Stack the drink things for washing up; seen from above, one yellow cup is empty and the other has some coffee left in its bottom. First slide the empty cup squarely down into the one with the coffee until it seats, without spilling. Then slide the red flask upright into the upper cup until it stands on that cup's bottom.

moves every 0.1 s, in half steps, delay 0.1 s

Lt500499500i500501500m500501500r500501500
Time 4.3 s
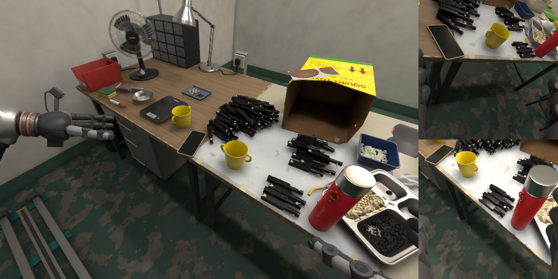C542 R555569276491550586599492515126t500425645i523574647m500574647r477574647e575577152 L426581353587538531545460421126t500576645i523426647m500426647r477426647e342615283

R503498488498504501500 L515502503501504502500t500494500i500506500m500506500r500506500
R508496468496508501500 L537508509504508505500t500488500i500512500m500512500r500512500
R517494444492514503500 L562514514507514509500t500495502i500502501m500502501r500502501
R522492421491520505500 L585516520508520514500t500484504i500507502m500507502r500507502
R525492409489524506500 L598518524511524517500t500499499i500502499m500502499r500502499e549478578
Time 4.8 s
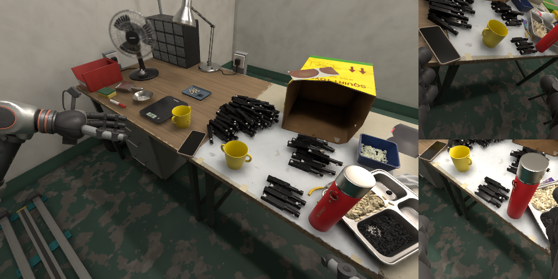C542 R559567264499554584600495505126t500425645i523574647m500574647r477574647e574570140 L439584355587543523539466414117t500567647i523433648m500433648r477433648e346612294

R525492406487526506500 L603520523512524516500t500500498i500502499m500502499r500502499e564480574
R526492410487524506500 L599520521511522514500t500503497i500501498m500501498r500501498e566480567
R522490419488522504500 L589518522510520513500t500500499i500499500m500499500r500499500e566480557
R519490424490520503500e443306412 L586518521510520513500t500487502i500508501m500508501r500508501e569480552
R519492421490520503500e422312427 L591518522511520514500t500499500i500501500m500501500r500501500e581476551
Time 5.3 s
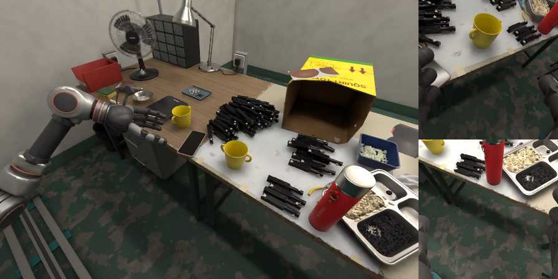C542 R565565240514563576598498483126t500425645i523574647m500574647r477574647e565532113 L465589361585553510523480405108t500563646i523437647m500437647r477437647e364606311

R524490417489522506500 L598520524511522517500t500492501i500505501m500505501r500505501e591472550
R522492431491520505500 L604520522510522515500t500505498i500498499m500498499r500498499e597468545
R517496454494512502500 L606520521511522514500e598466540
R510500477497506502500 L605524524511520514500e599464531
L603528523510520513500e598460524
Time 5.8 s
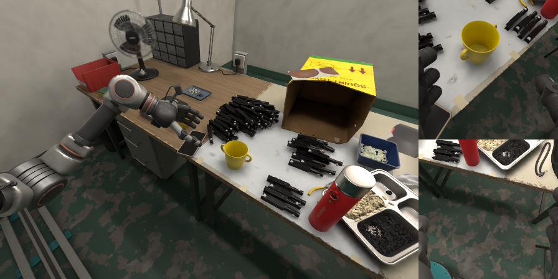C542 R570564225523568569595500468126t500425645i523574647m500574647r477574647e549510103 L493596367577564498504491400106t500563645i523439647m500439647r477439647e391597323

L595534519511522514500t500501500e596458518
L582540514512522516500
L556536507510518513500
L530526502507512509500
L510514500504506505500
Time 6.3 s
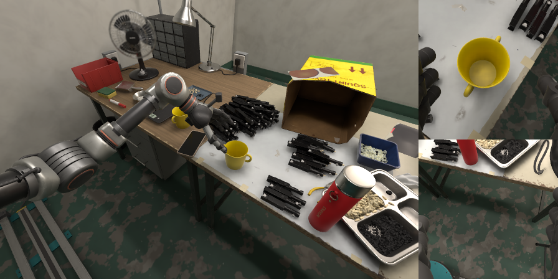C542 R570564225523568569595500468126t500425645i523574647m500574647r477574647e549510103 L511605370567573490486499401108t500564645i523438646m500438646r477438646e410588326

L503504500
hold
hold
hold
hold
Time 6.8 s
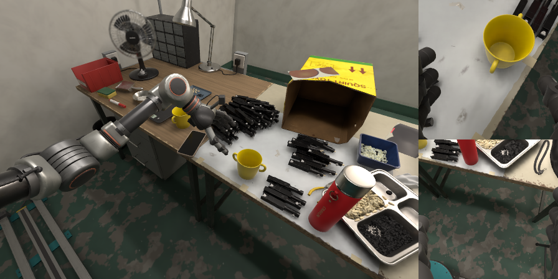C542 R570564225523568569595500468126t500425645i523574647m500574647r477574647e549510103 L512605370567573490486500401108t500564645i523438646m500438646r477438646e411587326

hold
hold
L513500487
L527498473
R500500500 L543498458
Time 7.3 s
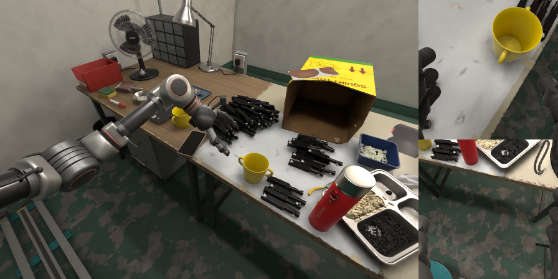C542 R570564225523568569595500468126t500425645i523574647m500574647r477574647e549510103 L515605368567573490486500401108t500564645i523438646m500438646r477438646e412588325

L553496451
L546496458
L532498470
L515500483
hold
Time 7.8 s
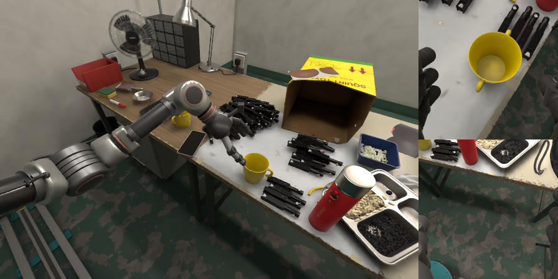C542 R570564225523568569595500468126t500425645i523574647m500574647r477574647e549510103 L525605358567574490486500401108t500564645i523438646m500438646r477438646e418588323

hold
hold
L514510492e513506490
L526522485t500496500i500503500m500503500r500503500
L530538486t500494500i500506500m500506500r500506500
L529552492502500499500
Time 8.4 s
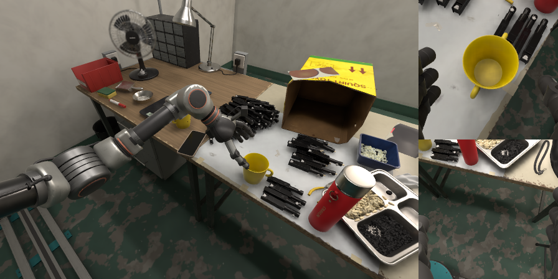C542 R570564225523568569595500468126t500425645i523574647m500574647r477574647e549510103 L528608356567573490486500401105t500563645i523440646m500440646r477440646e421590321

L528558496i500506500m500506500r500506500
L525556496t500498500
L520542497t500498500
L515528496t500497500
L506514498t500499500i500501500m500501500r500501500
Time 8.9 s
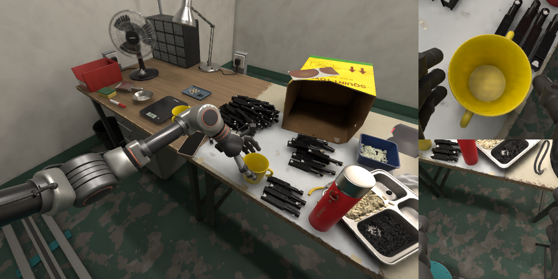C542 R570564225523568569595500468126t500425645i523574647m500574647r477574647e549510103 L535622355567573490486500401094t500558645i523446646m500446646r477446646e426591317

Lt500496501i500503501m500503501r500503501
Lt500499500i500501500m500501500r500501500
Lt500497500i500503500m500503500r500503500
Lt500496500i500505500m500505500r500505500
Lt500496500
Lt500496500i500505500m500505500r500505500
Lt500496500i500505500m500505500r500505500
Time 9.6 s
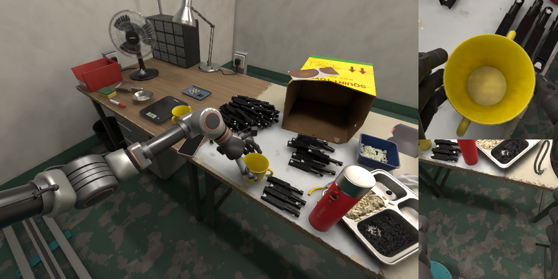C542 R570564225523568569595500468126t500425645i523574647m500574647r477574647e549510103 L535623354568573491486500401083t500552645i523452647m500452647r477452647e426592317

Li500505500m500505500r500505500
Lt500501500i500505500m500500501r500505500
Li500501500m500499500r500505500
Li500499500r500505500
Lr500505500
Lr500505500
Lt500494500i500502500m500501500r500501500
Lt500489500i500504500m500503500r500502500
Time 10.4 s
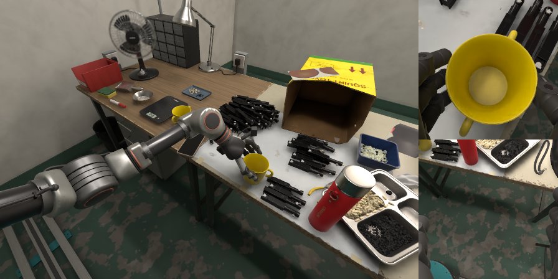C542 R570564225523568569595500468126t500425645i523574647m500574647r477574647e549510103 L535623355567573491486500401083t500553645i523455647m500453647r477460647e426592317

Lt500485500i500506500m500505500r500504500
Lm500505500r500506500
Li500507500m500506500r500508499
hold
Li500508500
hold
L500496500
L500476500
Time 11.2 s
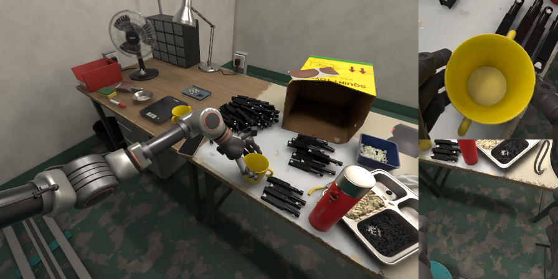C542 R570564225523568569595500468126t500425645i523574647m500574647r477574647e549510103 L535623354567573491486500401078t500550645i523456647m500454647r477460647e426592317

L501452502
L497424505500490500500e499484511
L489406512500480500500
L471410528500476500500
L456424545500474500500
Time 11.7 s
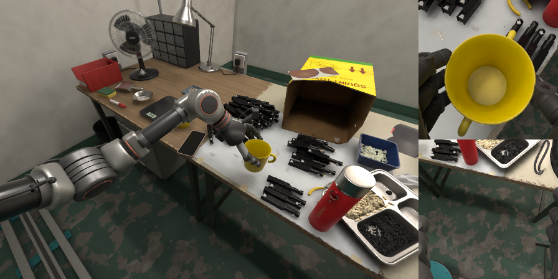C542 R570564225523568569595500468126t500425645i523574647m500574647r477574647e549510103 L532603358568573499498501400077t500550645i523456647m500454647r477460647e423587321

L442444562498474501500
L433466571498476501500e458492521
L430484576500478500500e457498516
L428494577500480500500e454498516
L428498577500480500500e454496516
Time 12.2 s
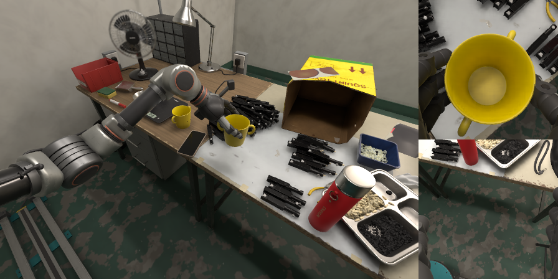C542 R570564225523568569595500468126t500425645i523574647m500574647r477574647e549510103 L514594377566573514520500402077t500550645i523456647m500454647r477460647e411584328

L428500577500480500500e457496514
L428500577500480500500
L428500577500478500500
L430500576500478500500
L430500576501480502500
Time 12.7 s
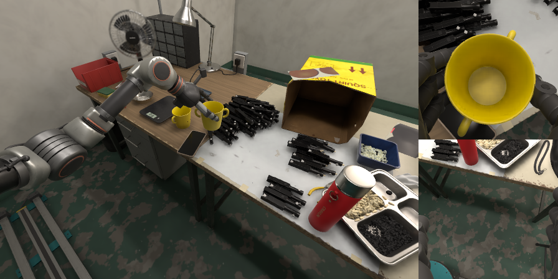C542 R570564225523568569595500468126t500425645i523574647m500574647r477574647e549510103 L495594399563573526539499408077t500550645i523456647m500454647r477460647e400582332

L427500576501480502500e473488508
L427500576502478499500
L428500577502478499500
L428500577501478502500
L432502575501480502500
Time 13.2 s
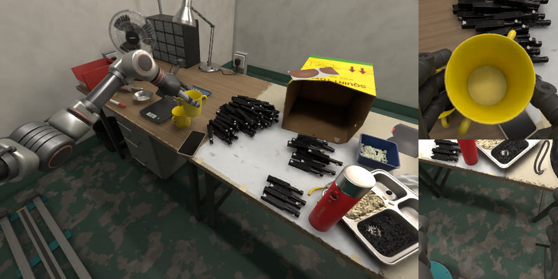C542 R570564225523568569595500468126t500425645i523574647m500574647r477574647e549510103 L475594420556573538557500418077t500550645i523456647m500454647r477460647e394577335

L437508568500482500500
L453518550500486500500
L472526530501490502500
L490518513
hold
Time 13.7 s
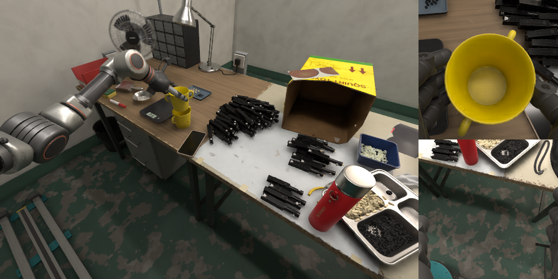C542 R570564225523568569595500468126t500425645i523574647m500574647r477574647e549510103 L464599432552573544565500424077t500550645i523456647m500454647r477460647e392573336

hold
hold
L499518498e503514495
L499536498
L500546500
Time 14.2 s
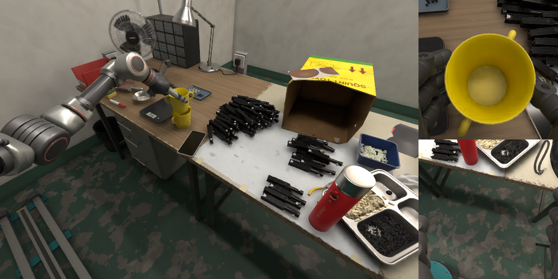C542 R570564225523568569595500468126t500425645i523574647m500574647r477574647e549510103 L464602432551574544565500424077t500550645i523456647m500454647r477460647e393576335

L500546500
L500540497
L502526499500498500500
L502512499500488500500
L502506499502478499500
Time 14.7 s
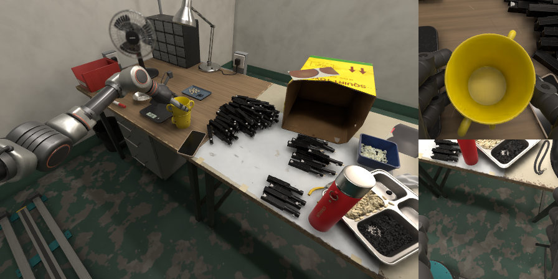C542 R570564225523568569595500468126t500425645i523574647m500574647r477574647e549510103 L464611432550574546568500427077t500550645i523456647m500454647r477460647e393579334

L500502497502474499500
L500500497500474500500
L502502499500484500500
hold
hold
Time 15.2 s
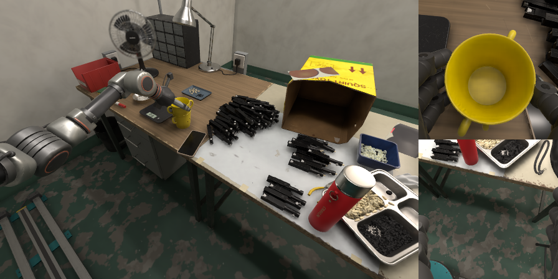C542 R570564225523568569595500468126t500425645i523574647m500574647r477574647e549510103 L464612432541573555580500439077t500550645i523456647m500454647r477460647e391581333

hold
Lt500494500i500503500m500503500r500503500
Lt500501500i500500501m500501500r500500501
Li500499500m500499500r500499500
Lt500502500i500498500m500498500r500498500
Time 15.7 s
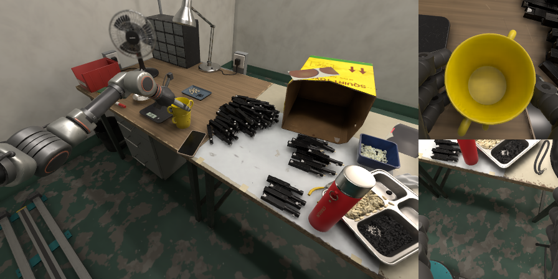C542 R570564225523568569595500468126t500425645i523574647m500574647r477574647e549510103 L464612432541573554579500439080t500551645i523454647m500454647r477459647e391581333

Lt500502500i500498500m500497500r500498500
Lt500503500i500497500m500497500r500497500
Lt500508500i500492500m500492500r500488500
Lt500506500m500494500r500488500
Lt500503500m500495500
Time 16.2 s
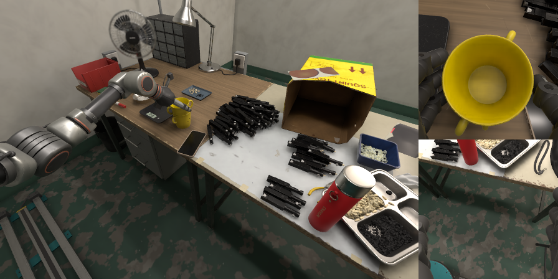C542 R570564225523568569595500468126t500425645i523574647m500574647r477574647e549510103 L464612432541573554579500439092t500557645i523448647m500447647r477450647e391581333

hold
hold
hold
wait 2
L492478493500502500500t500505500i500494500m500495500r500494500
L486452486500508500500e478498502
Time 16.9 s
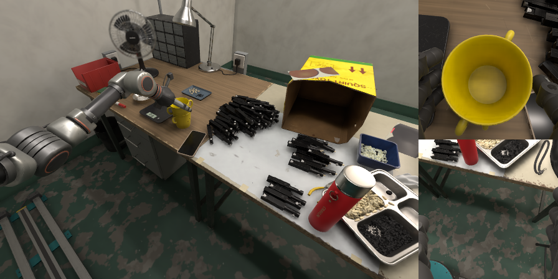C542 R570564225523568569595500468126t500425645i523574647m500574647r477574647e549510103 L463610431542573554579500439095t500557645i523445647m500444647r477445647e390581333

L480426475500512500500e470494504
L486412463500516497500r500498499e465490505
L509420447500520497500e474492503
L536438433499520498500e493498501
L558460426499518498500e508506497
